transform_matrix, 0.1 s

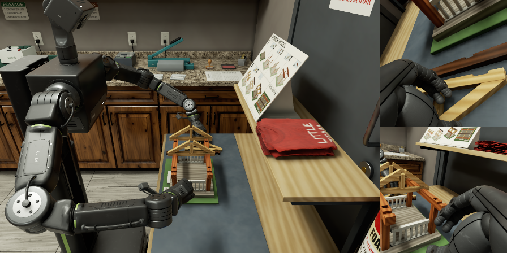R 444 -284 208, -15 63 -76, 76 56 32, 25, tips 12 21 104, 20 58 105, 5 58 105, -8 34 56, -18 33 50. L 523 266 40, 0 0 -100, -53 85 0, 31, tips 12 -18 105, 20 -61 106, 5 -61 106, -8 -34 56, -18 -33 50. Base. Camera 481 -918 812, 0 87 -50, 100 0 0
right matrix: -0.627 0.764 -0.150 0.444 0.534 0.562 0.632 -0.284 0.567 0.317 -0.760 0.208; gripper: 0.025; thumb: 0.012 0.021 0.104; index: 0.020 0.058 0.105; middle: 0.005 0.058 0.105; ring: -0.008 0.034 0.056; little: -0.018 0.033 0.050
left matrix: -0.850 -0.527 0.003 0.523 -0.527 0.850 -0.002 0.266 -0.002 -0.003 -1.000 0.040; gripper: 0.031; thumb: 0.012 -0.018 0.105; index: 0.020 -0.061 0.106; middle: 0.005 -0.061 0.106; ring: -0.008 -0.034 0.056; little: -0.018 -0.033 0.050
base: 0.000 0.000 0.000

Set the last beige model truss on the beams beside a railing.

right matrix: -0.627 0.764 -0.150 0.444 0.534 0.562 0.632 -0.284 0.567 0.316 -0.761 0.208; thumb: 0.012 0.020 0.104; ring: -0.009 0.033 0.055
left matrix: -0.849 -0.528 0.003 0.523 -0.528 0.849 -0.001 0.267 -0.002 -0.003 -1.000 0.027; thumb: 0.013 -0.018 0.105; index: 0.019 -0.061 0.105; ring: -0.008 -0.033 0.055; little: -0.017 -0.033 0.050
